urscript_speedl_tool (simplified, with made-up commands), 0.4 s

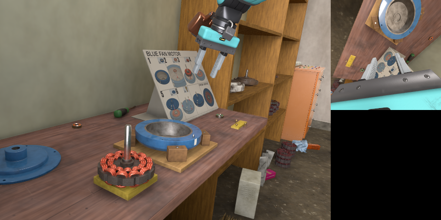R 125 79 781, -24 95 20, -94 -18 -28, 50. Camera 297, 2 26 97, 100 -7 0

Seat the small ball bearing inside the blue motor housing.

speedl(in_tool([-0.027, 0.191, 0.138, -0.05, -0.18, 0.47]), a=5)
rq_move(140)
